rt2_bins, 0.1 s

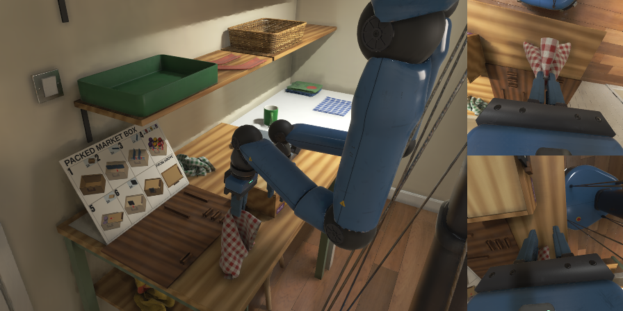R 383 -111 129, 0 0 -100, -100 1 0, 32. L 412 90 191, 11 0 -99, 1 100 0, 10. Base. Camera 6 806 815, 44 -75 -48, -86 -51 0

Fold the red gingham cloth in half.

0 127 129 128 128 128 128 169 138 128 120 128 131 128 240 128 128 128
